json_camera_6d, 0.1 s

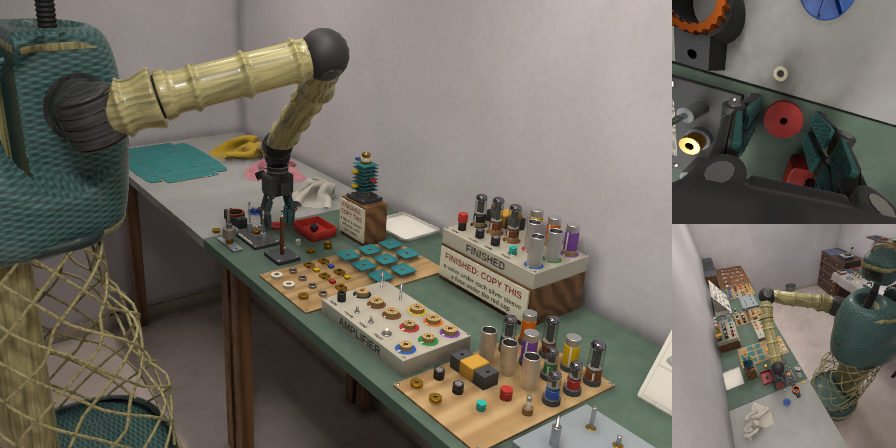R -174 -12 2110, -3 92 38, 84 -18 51, 64. Base. Camera 819, 2 -92 -38
{"arm": {"position": [-0.174, -0.012, 2.110], "rotation": [-0.545, -0.336, 0.768, 0.838, -0.184, 0.514], "gripper": 0.064}, "base": [0.000, 0.000, 0.000]}

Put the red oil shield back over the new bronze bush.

{"arm": {"position": [-0.175, -0.010, 2.111], "rotation": [-0.544, -0.337, 0.768, 0.838, -0.185, 0.513], "gripper": 0.064}, "base": [0.000, 0.000, 0.000]}
